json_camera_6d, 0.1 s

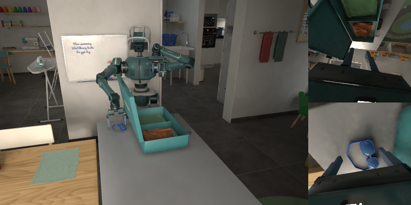R -275 163 1646, 7 96 27, 96 -14 26, 110. L 15 -241 1670, -1 92 -40, 100 1 -1, 34. Base. Camera 1550, 0 -93 -36
{"right": {"position": [-0.275, 0.163, 1.646], "rotation": [-0.286, -0.245, 0.927, 0.956, -0.142, 0.257], "gripper": 0.110}, "left": {"position": [0.015, -0.241, 1.670], "rotation": [0.011, 0.401, 0.916, 1.000, 0.006, -0.014], "gripper": 0.034}, "base": [0.000, 0.000, 0.000]}

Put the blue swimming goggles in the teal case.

{"right": {"position": [-0.275, 0.170, 1.649], "rotation": [-0.286, -0.250, 0.925, 0.956, -0.138, 0.259], "gripper": 0.110}, "left": {"position": [0.015, -0.241, 1.670], "rotation": [0.011, 0.401, 0.916, 1.000, 0.006, -0.014], "gripper": 0.034}, "base": [0.000, 0.000, 0.000]}
